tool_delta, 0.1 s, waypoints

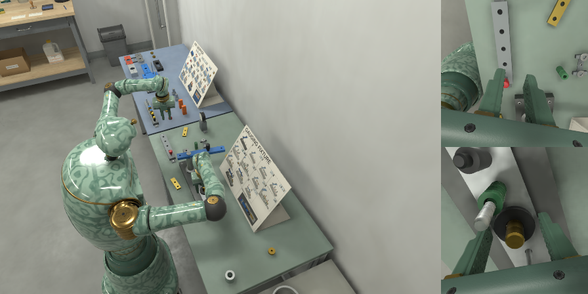R -98 1201 890, -1 100 1, 97 1 22, 56. L -308 1040 1253, 0 100 -1, 99 0 12, 24. Base. Camera 1252, -1 71 70, 100 2 0

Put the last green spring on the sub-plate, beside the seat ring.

R500500490500500500501 L499510505500500500500 B500500500
